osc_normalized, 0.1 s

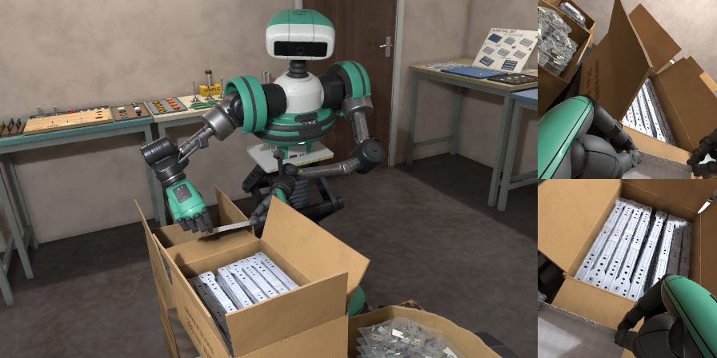R 452 -484 946, -17 34 -93, 98 -1 -19, 0, tips 15 43 125, 16 54 126, 6 43 69, -10 41 61, -21 40 55. L 447 -360 923, 15 -97 -21, -98 -18 11, 0, tips 16 -43 124, 17 -52 126, 7 -45 63, -10 -43 56, -22 -42 51. Base. Camera 1391 -742 1483, -83 38 -40, 44 90 -5

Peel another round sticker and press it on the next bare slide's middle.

[-0.005, 0.001, -0.025, 0.052, 0.007, -0.011, 1.00, 0.000, 0.000, 0.000, 0.000, 0.000, 0.000, 0.000, 0.000, 0.000, 0.000, 0.000, 0.000, 0.000, 0.000, 0.000, 0.000, 0.000, 0.000, 0.000, 0.000, 0.000, 1.00, 0.000, 0.000, 0.000, 0.000, 0.000, 0.000, 0.000, 0.000, 0.000, 0.000, 0.000, 0.000, 0.000, 0.000, 0.000, 0.000, 0.000, 0.000]
